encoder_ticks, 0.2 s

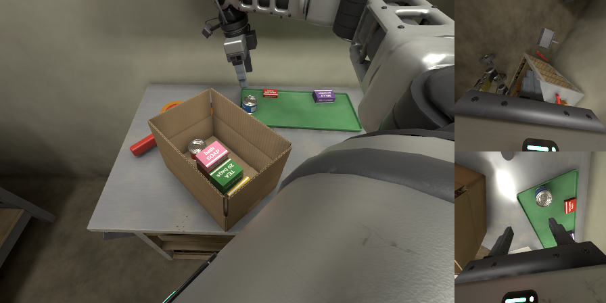R joints 86 60 -91 72 -96 101 -22, 453 -460 992, -24 -15 -96, 56 -83 -1, 73. L joints 49 81 -33 118 -88 93 94, 388 352 1092, 22 -13 -97, 84 -48 26, 0. Torso joints 475. Base. Head -43 53. Camera 94 -50 1339, 44 -41 -80, -68 -73 0
3029,2725,1010,2862,955,3192,1793,73,2610,2974,1677,3389,1046,3105,3116,0,475,0,0,2048,1560,2652

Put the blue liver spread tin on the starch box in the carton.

2975,2669,983,2724,912,3123,1661,73,2610,2974,1677,3389,1047,3104,3115,0,475,0,0,2048,1561,2651
